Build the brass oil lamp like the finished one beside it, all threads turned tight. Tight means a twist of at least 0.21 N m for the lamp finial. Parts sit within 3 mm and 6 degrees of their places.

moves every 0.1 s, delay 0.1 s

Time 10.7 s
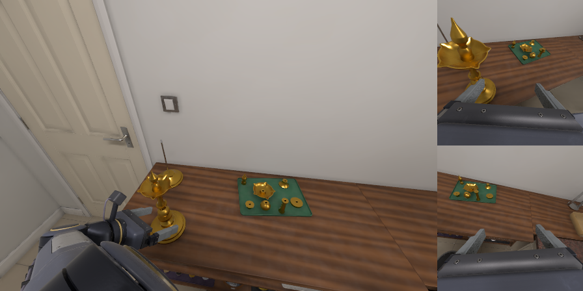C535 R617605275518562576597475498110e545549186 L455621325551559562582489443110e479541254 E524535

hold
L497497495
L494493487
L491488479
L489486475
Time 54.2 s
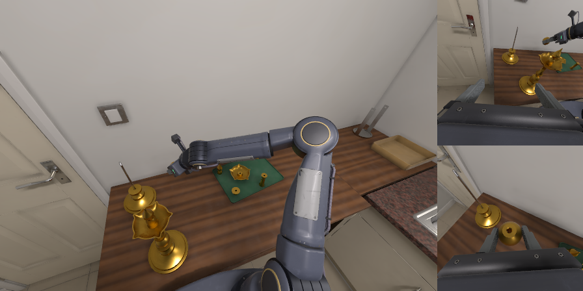C541 R446634367444574538556500583050e552569332 L406611257495559580598489514110e472540238 E481541

R451474490500491501500e468513514
R450474490501490501500
R451475490501490501500
R453475490500490501500
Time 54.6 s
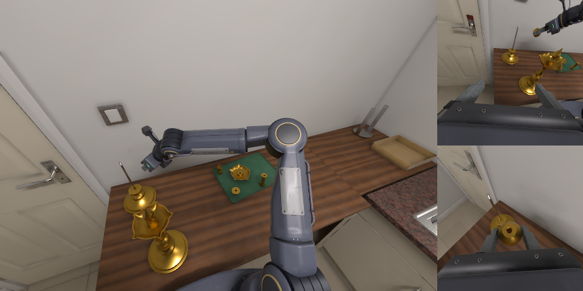C542 R427625364440573531546500589050e541573337 L406611257495559580598489514110e472540238 E481541

R460478491500492501500
R470484494501494500500
R485490496
R496495498500499501500
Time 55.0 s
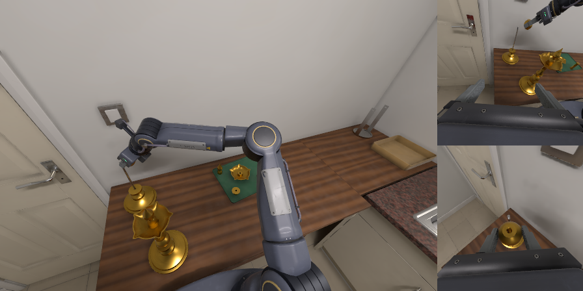C541 R411618361437574524535500594050e526577338 L406611257495559580598489514110e473540238 E481541

hold
hold
hold
hold
R489497504
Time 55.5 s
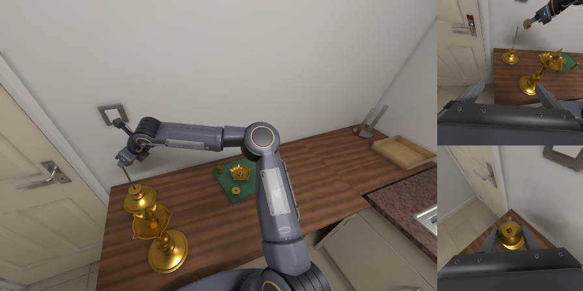C541 R410618361436573524535500594050e526577338 L406611257495559580598489514110e472540238 E481541

R476498509
R472500509
R478500507
R488500504
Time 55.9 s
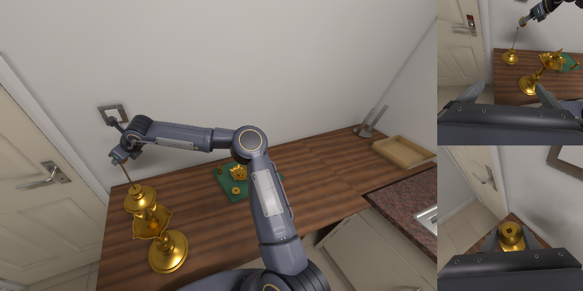C542 R401618364436574523535500594050e515582338 L406611257495559580598489514110e473540238 E481541

R495501502
R499503500
R500505499
R501513499
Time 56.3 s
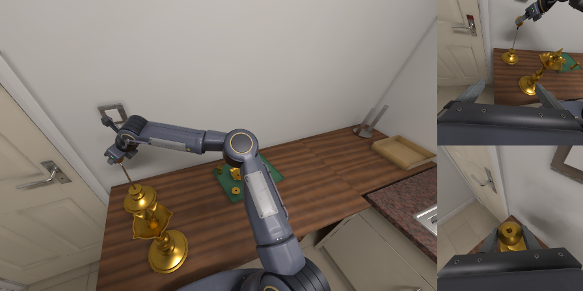C541 R398620366436573524535500594050e513583338 L406611257495559580598489514110e472540238 E481541

R502520499
R502515499
hold
hold
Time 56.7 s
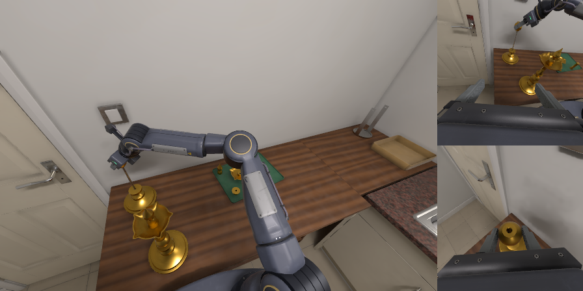C542 R398627366436573524535500594050e513585339 L406611257495559580598489514110e472540238 E481541

hold
R501498499
R501505499
R501517499
R501528499
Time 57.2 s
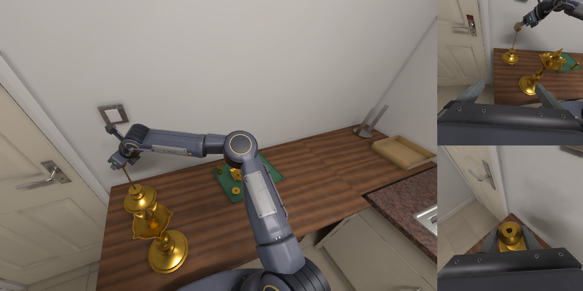C541 R398628366436573524535500594050e513585339 L406611257495559580598489514110e472540238 E481541

R502534499
R502537499
R501537499
R501536499
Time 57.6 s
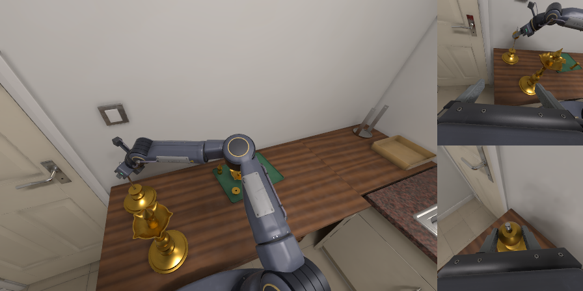C542 R398644366436573524535500594050e513592342 L406611257495559580598489514110e472540238 E481541

R502536499
R502535499
R501530499
R501523499
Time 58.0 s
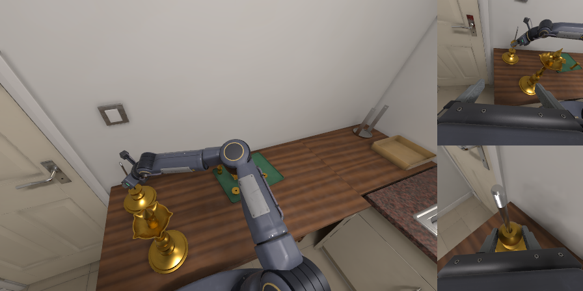C542 R398660366436573524535500594050e511599343 L406611257495559580598489514110e472540238 E481541

R501514499
R502507499
hold
hold
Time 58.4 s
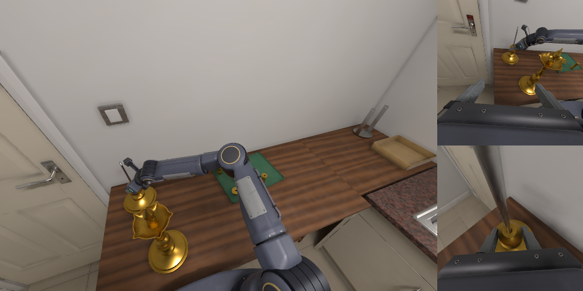C542 R398666366436573524535500594050e510600344 L406611257495559580598489514110e472540238 E481541

R501501499500500500516
hold
hold
hold
hold
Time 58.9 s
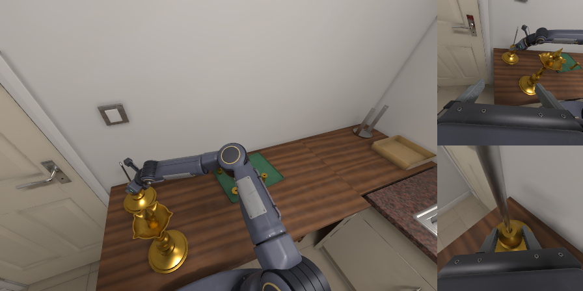C541 R398667366436573524535500594058e510600344 L406611257495559580598489514110e472540238 E481541

hold
R507494498
R518484495500501500500
R532478496500505500500e527475501
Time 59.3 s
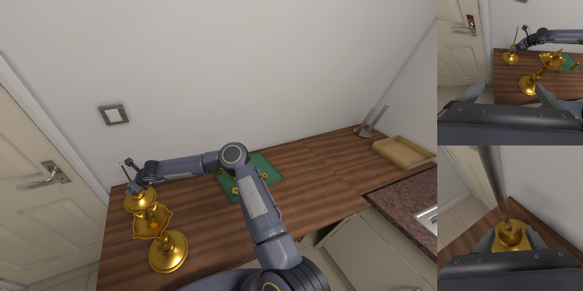C541 R402664365436573524536500593066e514597344 L406611257495559580598489514110e472540238 E481541

R544481501500510500500
R551489507499514499500
R551500513499517499500
R549507516499518499497
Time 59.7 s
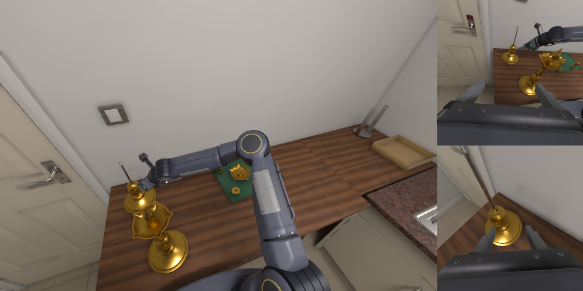C541 R421659368442574536553501585066e527585343 L406611257495559580598489514110e472540238 E481541

R549509516499519500500e525492499
R550508515499520500500e525495499
R550508513499519499500e524497499
R549507511499519499500e522495498
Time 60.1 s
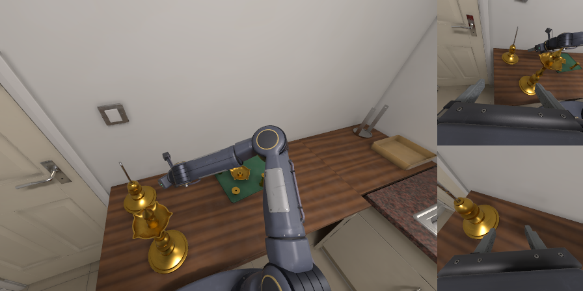C541 R442663374455574549574501567063e538582342 L406611257495559580598489514110e472540238 E481541

R551508509499520499500e521495497
R551508507499519499500
R550507505499519499500
R552507503499519499500
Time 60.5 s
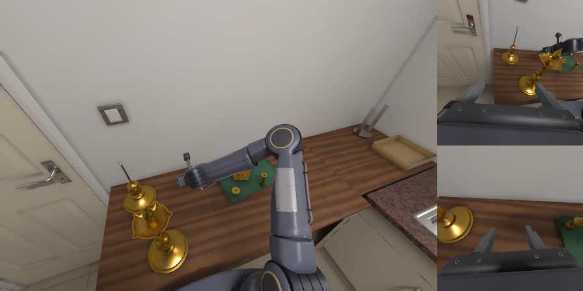C541 R464667378471576559590502543063e547580340 L406611257495559580598489514110e472540238 E481541

R551507501499519499500
R551507499500519499500
R551507497500519499500
R551507496499519500497e520499494
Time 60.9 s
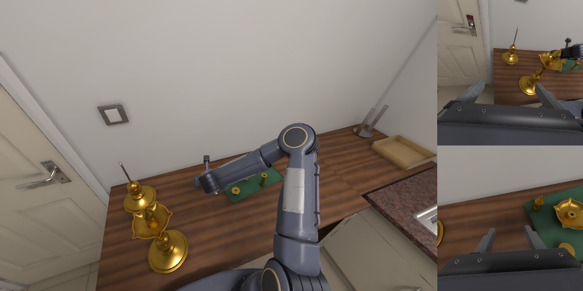C541 R487670378489576564599501516063e555578338 L406611257495559580598489514110e472540238 E481541

R552506495499519500500e521498493
R551506495499519499500e518497493
R551506495499519499500
R546506495499517499500
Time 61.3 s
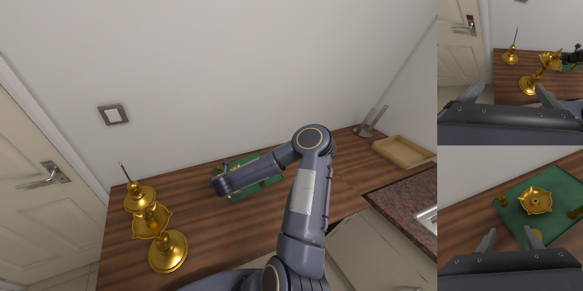C541 R506673376505577563600501491060e562577335 L406611257495559580598489514110e472540238 E481541

R538505495499513499500
R524503497500509499500
R511501498
hold
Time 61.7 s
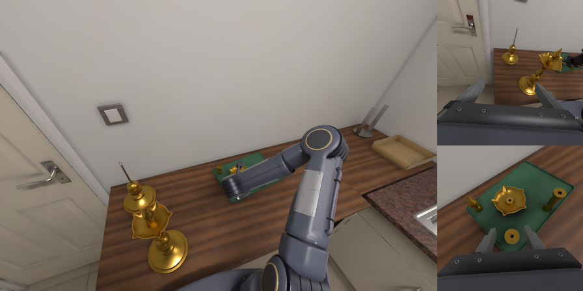C541 R520675375517577561596500473060e567576333 L406611257495559580598489514110e472540238 E481541

hold
R499499499
hold
R499501499
R500511499
R500521499
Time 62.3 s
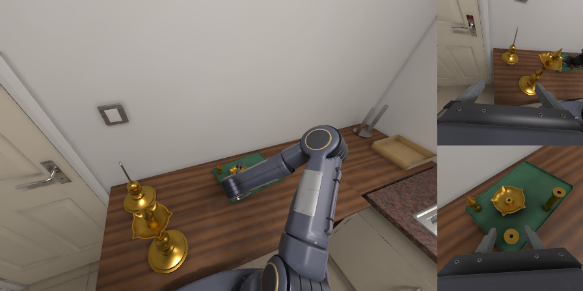C541 R520675375517577561596500473060e567576333 L406611257495559580598489514110e472540238 E481541

R500524499
R500523499
R500519499500500501500
R500513499
